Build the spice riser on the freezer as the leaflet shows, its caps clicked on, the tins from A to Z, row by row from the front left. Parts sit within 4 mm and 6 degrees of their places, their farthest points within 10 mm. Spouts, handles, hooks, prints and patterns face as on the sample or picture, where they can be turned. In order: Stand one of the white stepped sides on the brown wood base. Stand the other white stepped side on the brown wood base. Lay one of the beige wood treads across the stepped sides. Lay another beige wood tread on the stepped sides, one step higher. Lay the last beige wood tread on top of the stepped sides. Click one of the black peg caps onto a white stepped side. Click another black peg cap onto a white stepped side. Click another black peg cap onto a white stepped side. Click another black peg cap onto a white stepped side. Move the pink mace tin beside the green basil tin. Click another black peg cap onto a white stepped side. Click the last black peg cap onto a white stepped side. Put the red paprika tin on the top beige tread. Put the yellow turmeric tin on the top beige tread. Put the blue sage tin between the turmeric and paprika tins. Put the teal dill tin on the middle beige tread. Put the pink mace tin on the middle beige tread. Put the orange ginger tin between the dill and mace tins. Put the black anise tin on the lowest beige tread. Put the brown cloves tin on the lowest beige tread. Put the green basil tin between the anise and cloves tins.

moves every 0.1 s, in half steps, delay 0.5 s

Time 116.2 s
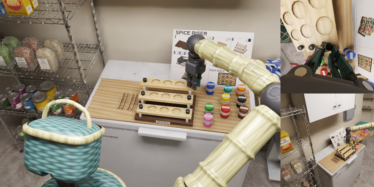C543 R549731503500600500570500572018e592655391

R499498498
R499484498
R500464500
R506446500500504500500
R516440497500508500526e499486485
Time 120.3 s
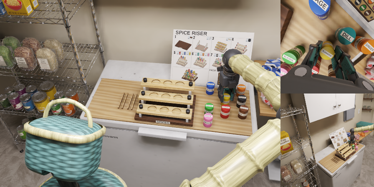C543 R590750498500600499599500511039e602665382

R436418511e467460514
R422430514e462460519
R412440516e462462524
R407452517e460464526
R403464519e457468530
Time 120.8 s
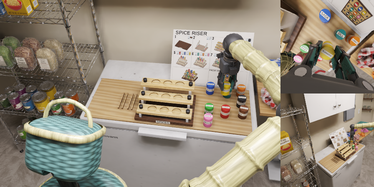C543 R585727499500600500599500510039e598656381

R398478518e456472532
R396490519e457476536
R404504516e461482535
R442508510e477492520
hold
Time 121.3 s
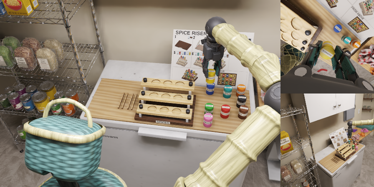C543 R563711503500600499599500510040e587646387

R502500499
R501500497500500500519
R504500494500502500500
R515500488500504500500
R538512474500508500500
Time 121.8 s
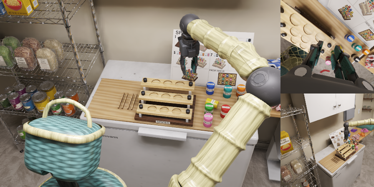C543 R542710507501600499599499511036e579642394

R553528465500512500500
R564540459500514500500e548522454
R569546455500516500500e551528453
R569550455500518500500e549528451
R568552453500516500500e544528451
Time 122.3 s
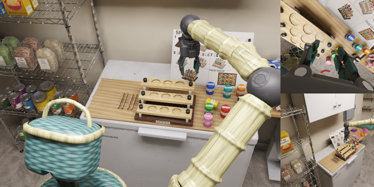C543 R544710505500600499600500508055e582642390

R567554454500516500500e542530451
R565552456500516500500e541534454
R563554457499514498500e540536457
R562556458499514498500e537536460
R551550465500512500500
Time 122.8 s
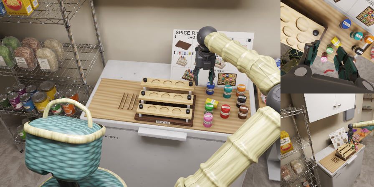C543 R562722494500600500600500494055e595649377

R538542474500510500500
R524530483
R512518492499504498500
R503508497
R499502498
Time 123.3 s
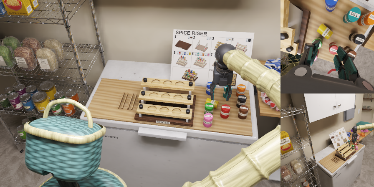C543 R580737482500600500598500480055e605658365

hold
hold
R498512501
R498526501
R498534501498500501500e507516508
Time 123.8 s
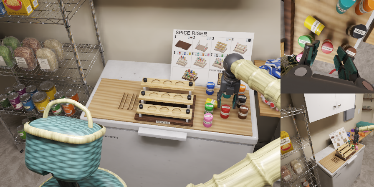C543 R585744479500600500597500476055e607661363

R500534500
R500526500
R497512499
hold
R498500501
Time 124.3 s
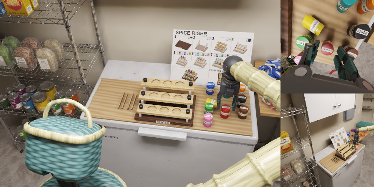C543 R585748479500600499597500476055e607662365

R500500500500500500481
hold
hold
hold
R498496501
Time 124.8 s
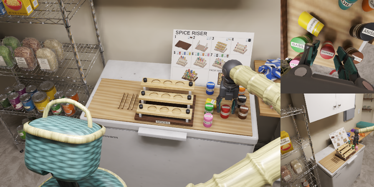C543 R585752479500600499597500476055e608663365

R498484501
R498466501
R496440501
R492416501e491478486
R479406507
R465408516
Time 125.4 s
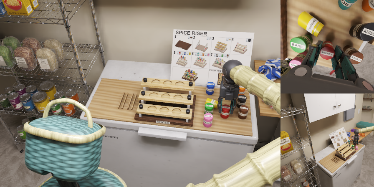C543 R585752479500600499597500476039e608663365

R447418525e465456523
R432426530e464458529
R426436532e459458535
R421444536e455458541
R414452538e452462544
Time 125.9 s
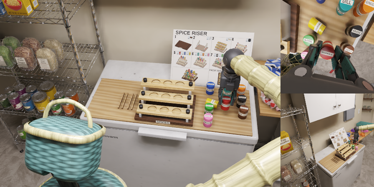C543 R581731481500600499597500476039e603655364

R412460539e451464547
R412466539e451468547
R410470540e447470548
R408476540e446474551
R406480541e446476551
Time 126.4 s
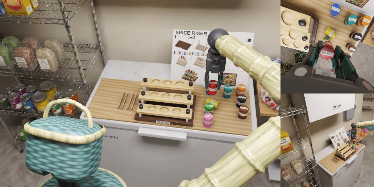C543 R561714490500600499597500476039e592644375

R406486541e444480551
R407492543e442484552
R407502543e442490554
R407508543e442494554
R412522539e444500553
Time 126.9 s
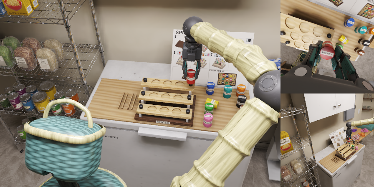C543 R537706501500600499597500476039e577636389

R419534536e450506551
R441546527
R465548514
R485538505
R496522501
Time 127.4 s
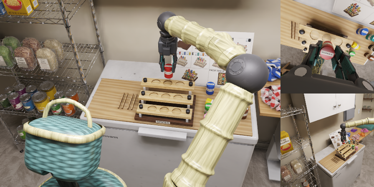C543 R512708512500600499597499476039e560633404

R500510500
hold
hold
hold
hold
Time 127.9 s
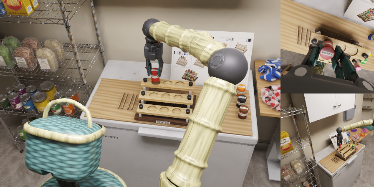C543 R502718516500600499597500476039e554635411

hold
R501500497
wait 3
R500500500
R501504502
R501508502502500499500
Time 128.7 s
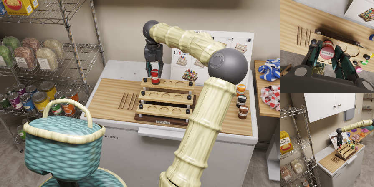C543 R503719516500600499597500476039e555635411

R501510502
R500508500
R498508501
R498510501
R499510498
R499508498e507508502
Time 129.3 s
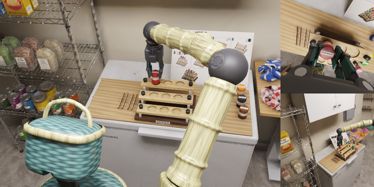C543 R503720517500600500597500476039e555636411

hold
hold
hold
R500504500500500500510
hold
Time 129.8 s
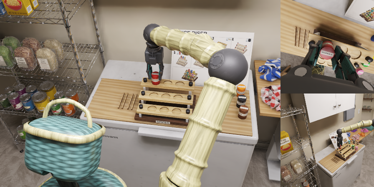C543 R503723517500600500597500476039e555637412

hold
R497498499
R497488499
R497472499
R502450499500502500500
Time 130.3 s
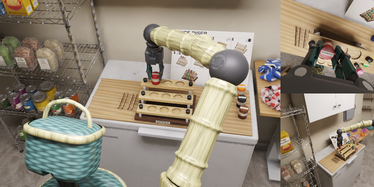C543 R503723517500600500597500476050e556637412

R508424497501506502500e500480481
R520422495501514504500e512482473
R533440491501524508500
R545464489500532513500
R549480489500536513500
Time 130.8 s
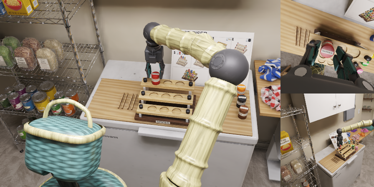C543 R503718516500600500597500475050e555635411

R549492489500538513500
R547502488500538513500e539508467
R549508487498536511500e540512469
R550512487498536513500
R549514487496536514500
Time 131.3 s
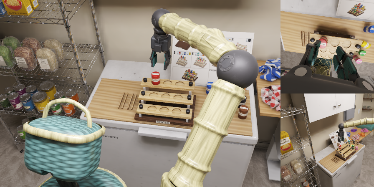C543 R514704514491600502586509451050e561632402

R549516487496536512500
R549518487496536512500
R547520488494536515500e538518474
R549522487493534515500e538522476
R549526487492534513500e536520477
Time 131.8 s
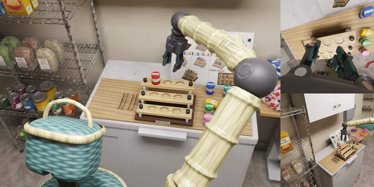C543 R527706510479598505563517424050e571635394

R547526488492534513500
R549526487492534513500
R549526487491534516500
R549530489491534516500
R549532487488534515500
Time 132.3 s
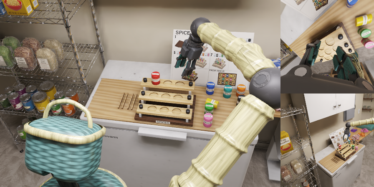C543 R541713507469595508532518407050e581639387

R549532487488534515500e530526481
R547532488488532515500e532528483
R549536487486532515500e530528483
R549540487486532515500
R549540487486532515500
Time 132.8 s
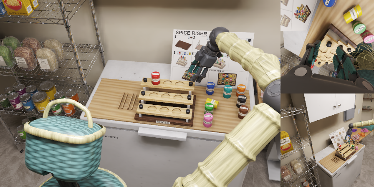C543 R553720504459591511501512401050e589644381

R549542487484532516500
R547546488484530516500
R543548489484528516500
R539546491486524513500e523534494
R527540493491516510500
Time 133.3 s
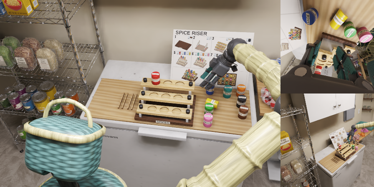C543 R568731501449585514468496406050e597652376

R513530495495510504500
R504518499498504501500
hold
hold
hold
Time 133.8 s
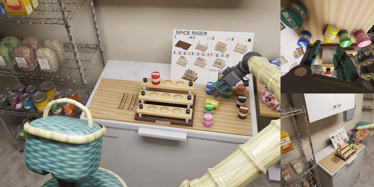C543 R578743498442580515451481415050e603660375

R496512495
R494524494500502500500
R493534492
R495538491
R495538493
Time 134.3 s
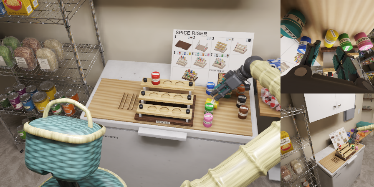C543 R578745498442580516449480416050e603661375

R494532494e507516502
R496524495e507514502
R499514496e503506501
R497504499e501502502
Re501502502
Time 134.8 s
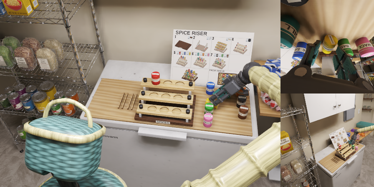C543 R577754496442580516448480417050e604663375

hold
R500500500500500500484
hold
hold
hold
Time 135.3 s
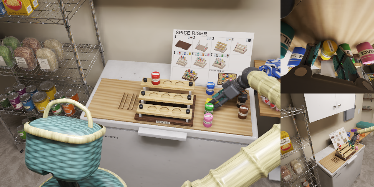C543 R577758495442580516448480417050e605665375

R498496501
R498482501
R497462499500500500504
R497434499
R497412499499500498500e488468483
R492398501496500495500e477454489
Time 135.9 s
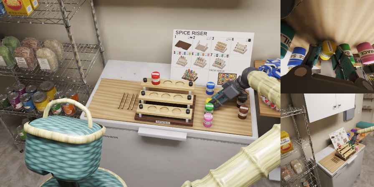C543 R577758495442580516449480417040e605665375

R484398503492498490500e462440500
R472408510486498479500e440422523
R462424513482498472500
R458438512481500469500
R458452512480500467500
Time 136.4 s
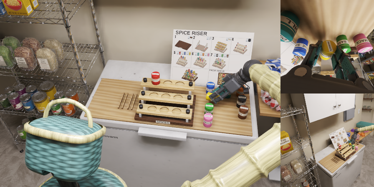C543 R576740495443581516448480417040e602657372

R458458514480500467500
R458462514478500467500e403446555
R458466512480498467500
R460470512481498469500
R460472514481500469500
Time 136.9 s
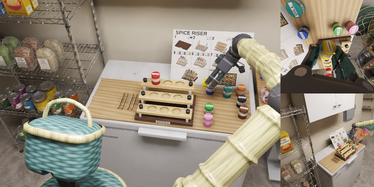C543 R568720498465594502444480420040e581635381

R458476514480500467500
R458478514480498467500e402484553
R460480512480498467500e408492551
R462484511481500469500
R460486514481500469500
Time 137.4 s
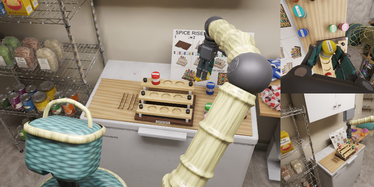C543 R557711502494598484438483423040e555623395

R458486514482500466500
R458490514482498466500
R460494514480498467500
R460500514480498467500e418528550
R460508514482500466500e421532546
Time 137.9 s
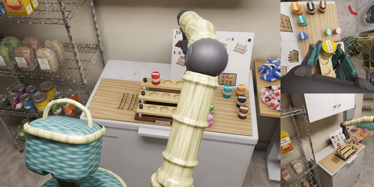C543 R547707505520593468435488425040e529621409

R460516512483500468500e421538546
R464532512484498472500e431544545
R470548510485498475500e445546542
R483560506490500484500e467538535
R494562502e489526523
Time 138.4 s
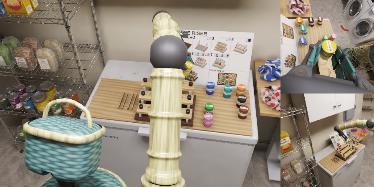C543 R536705509547575453433495426040e505627422

R499546498
R501528497
R500510500
R498504501
hold
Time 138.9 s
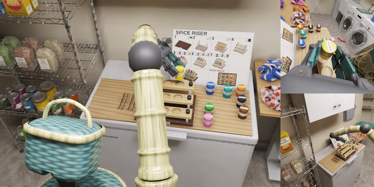C543 R529717512561557445433501426040e493637433

hold
R499498498
hold
hold
hold
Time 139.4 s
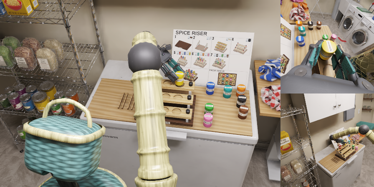C543 R529722512561558446433501426040e493639434

R502502499500494500500
R503504497501486497500
R503506497501486497500
R499508498
R500510500
R500510500
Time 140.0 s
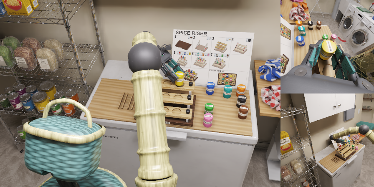C543 R529723512562558447434500425040e492638433

R497508499
R497506499
R500506500
hold
hold
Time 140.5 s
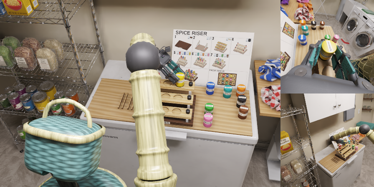C543 R530725511565558451439502421040e491637432

R500500500
hold
hold
hold
hold
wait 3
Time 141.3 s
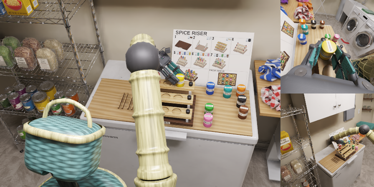C543 R529726511565558451439501421040e491638433

R500500500500500500510
R500500500500500500507
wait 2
R499496498
R500482500
R500464500
R499438498
R502422499e504472475
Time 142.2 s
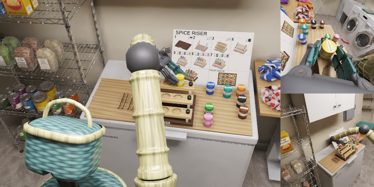C543 R529726511565558451439501421047e491638433

R509424501500498506500e521472474
R520444504501494515509e534474476
R534468507502490523500e552478478
R544484510503486528500e569480478
R548500511505484532500e579484479
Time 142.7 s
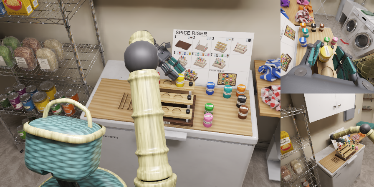C543 R529714511565558451439502421047e491633429

R548508511505484532500e584490479
R548514511505482532500
R549518513507482532500
R548520511509482531500
R548524511509480531500
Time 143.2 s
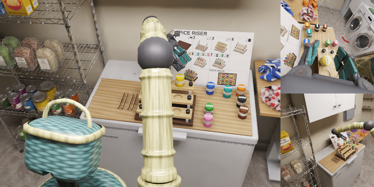C543 R540706514554574460450490414056e506627423

R548528511510478530500
R548532511510478530500e597516475
R546536512512480530500
R548540511514478527500
R548546511514478527500
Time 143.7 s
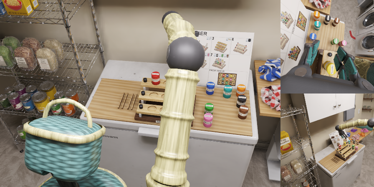C543 R553712517536589473470484406056e528627417

R546552512514478527500
R547564513515478526500e594550478
R544572510516478522500e588554480
R534570507512484517500e568548487
R520562504508490512500e545538495
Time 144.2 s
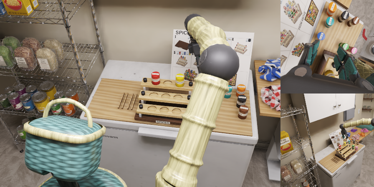C543 R565721520518598487492489401056e552633411

R507542502504494505500e523522500
R502526499503498501500
hold
hold
R498498501
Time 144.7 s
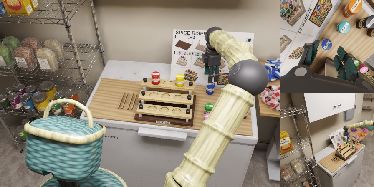C543 R575739522500600500509500400056e572646407

hold
hold
hold
R497498499
hold
hold
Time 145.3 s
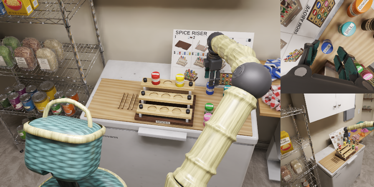C543 R576743522500600501510501401056e573647408

R498502501
R497512499
R496526499
R496534501
R498536501
R499528498
R497514499
R498504501
hold
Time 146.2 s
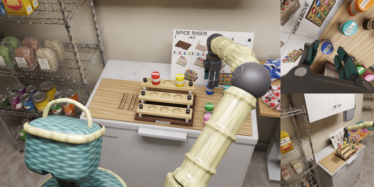C543 R575747522500600501510501401056e573649409

R498498501499498498479
R497498499
R497498499500500500500
hold
R500498500
